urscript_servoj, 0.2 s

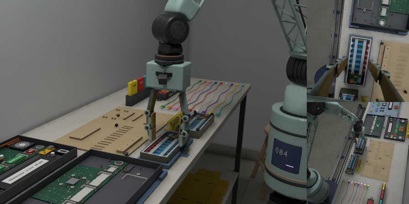R joints 9 30 116 0 34 -37, 686 -108 875, 0 0 -100, 46 -89 0, 89. Torso joints 15. Base. Camera 1403 696 1299, -61 -74 -28, -78 63 2
servoj([0.1647, 0.5314, 2.0247, 0.0033, 0.5869, -0.6478])
rq_move(126)
set_torso([0.015])
set_base([0.000, 0.000, 0.0000])

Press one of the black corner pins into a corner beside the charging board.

servoj([0.1657, 0.5240, 1.9942, -0.0443, 0.6624, -0.6192])
rq_move(184)
